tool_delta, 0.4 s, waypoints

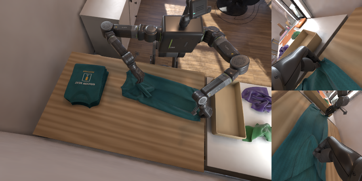R 17 988 527, -8 99 -12, 85 0 -53, 0, tips 13 48 122, 21 48 125, 2 49 125, -13 47 121, -28 49 109. L 473 1028 244, 0 100 0, -83 0 56, 0, tips 14 -41 125, 21 -53 126, 4 -48 125, -12 -47 121, -27 -49 109. Base. Camera 1070, -1 92 40, 100 1 0

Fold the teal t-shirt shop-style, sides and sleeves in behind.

R521495516500500503500t507528483i497480489m503490495r500500500l500500500 L497501505t506461479i498524489m501509495r500500500l500500500 B500500500
